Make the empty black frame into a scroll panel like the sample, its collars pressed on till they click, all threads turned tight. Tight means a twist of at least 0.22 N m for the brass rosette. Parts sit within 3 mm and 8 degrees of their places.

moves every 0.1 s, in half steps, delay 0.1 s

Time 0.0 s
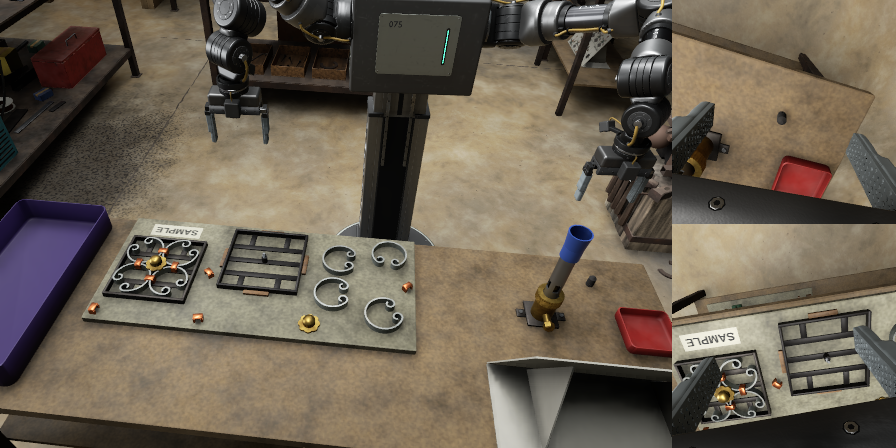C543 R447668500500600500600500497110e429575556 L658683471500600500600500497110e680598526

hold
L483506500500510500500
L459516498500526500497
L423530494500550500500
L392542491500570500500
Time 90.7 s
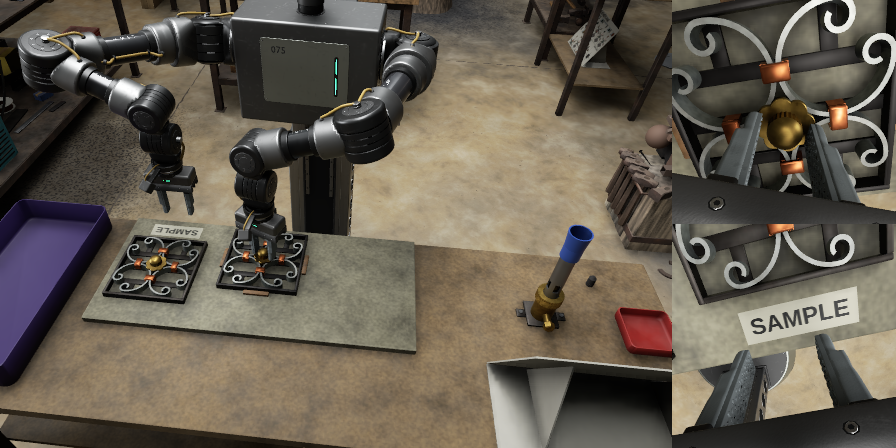C543 R406713486500600500400500509051e352620498 L462722460500600500408500538037e517629452

L500500500500428500500
hold
hold
L500500500500500500492
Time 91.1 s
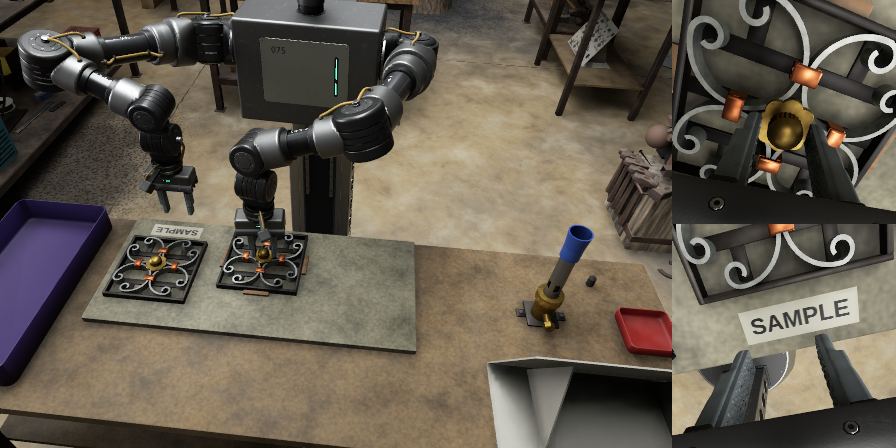C543 R406713486500600500400500509051e352620498 L462722460500600500400500498037e516628453

hold
L500500500500500500492
L500500500500500500492
hold
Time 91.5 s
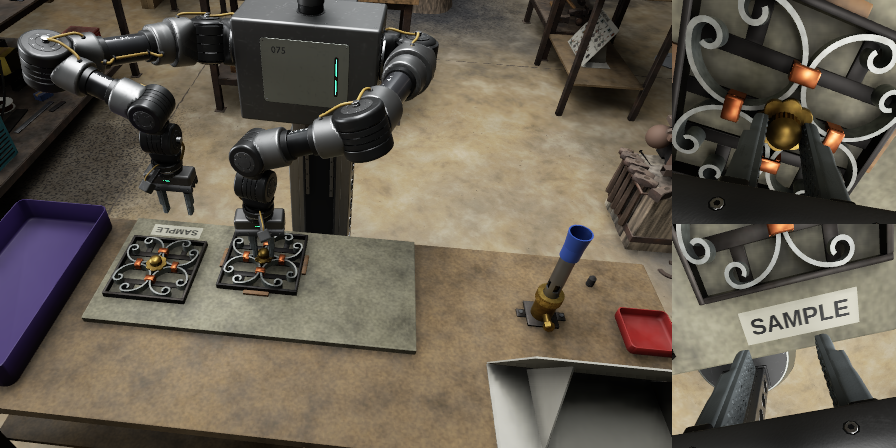C543 R406713486500600500400500509051e352620498 L461722460500600500400500498027e516628453

hold
L501500502500508500492
L501500502500544500500e496482502
L501500502500586500500
L501500502500610500500
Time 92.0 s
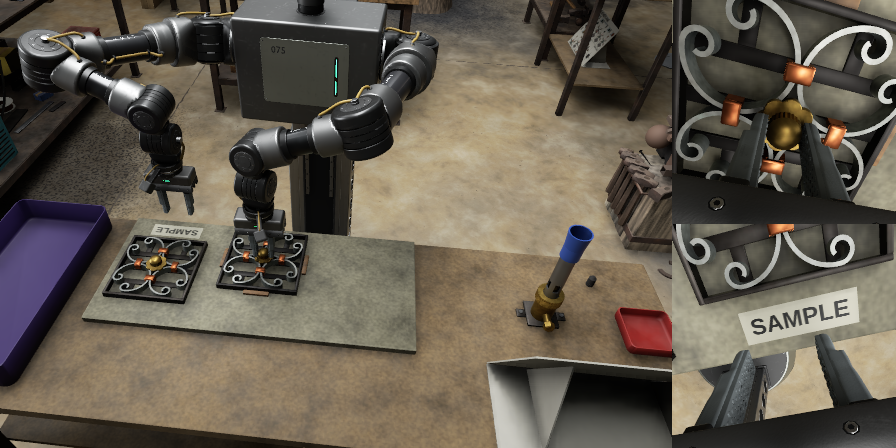C543 R406713486500600500400500509051e352620498 L461722460500600500401500515027e516627453

L501500502500616500500
L501500502500618500500
L501500502500618500500e489464510
L501500502500616500500
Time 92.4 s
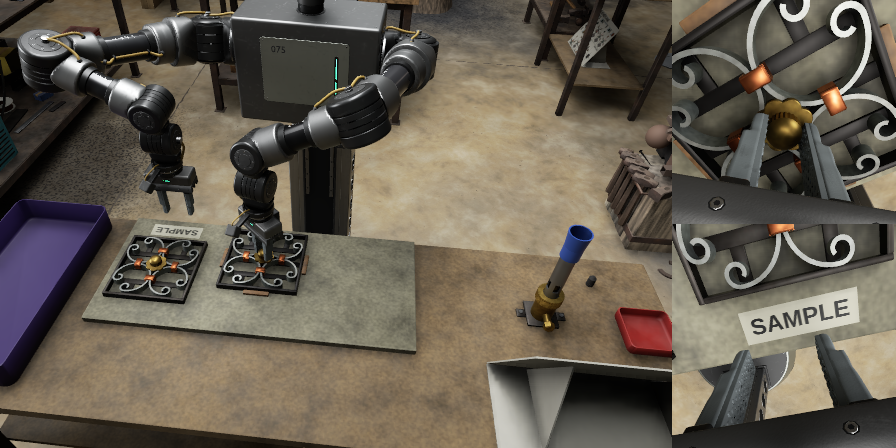C543 R406713486500600500400500509051e352620498 L461722459500600500440500580027e514622454

L501500502500614500500
L501500502500596500500
L501500502500578500500e498498501
L501500502500566500500
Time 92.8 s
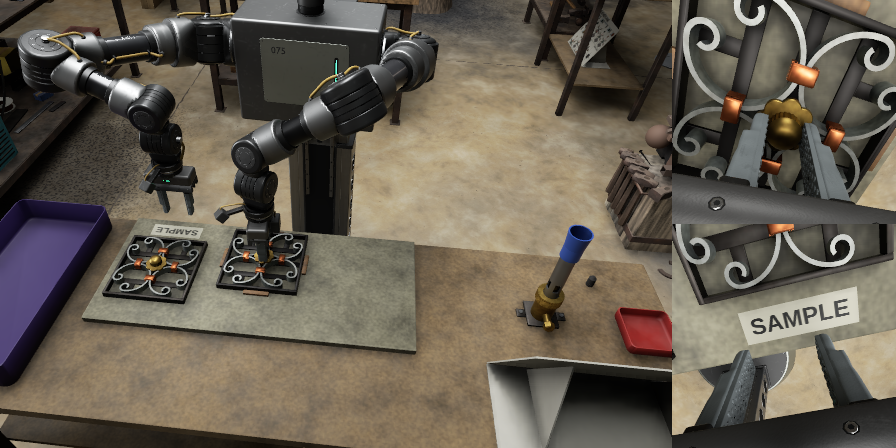C543 R406713486500600500400500509051e352620498 L461723459500600500507500600027e511616456

L501500502500562500500
L501500502500562500500e502502499
L501500502500562500500
L501500502500562500500
